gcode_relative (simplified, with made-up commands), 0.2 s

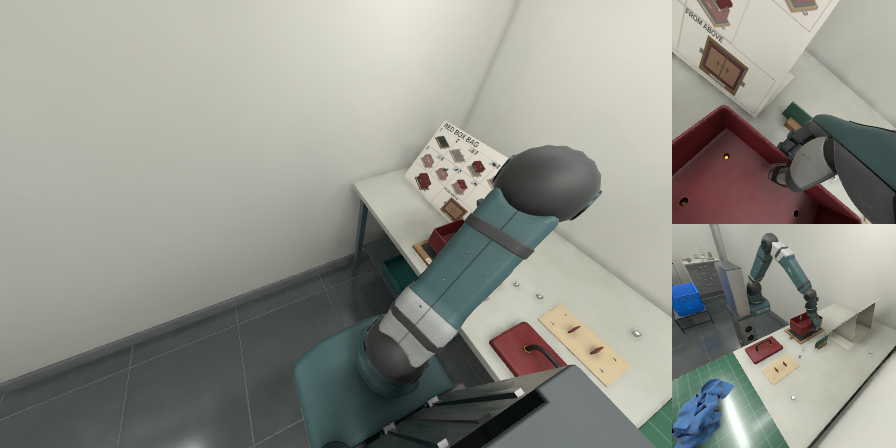R 232 -479 74, 9 37 -92, 2 -93 -37, 9, tips 15 35 124, 24 59 126, 7 59 126. Base. Head -23 49. Camera 12 143 712, 60 -25 -76, -39 -92 0

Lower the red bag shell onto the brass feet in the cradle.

G91 G1 X0.7 Y0.2 Z-2.1 A0.1 B0.1 C0.6 S4.6
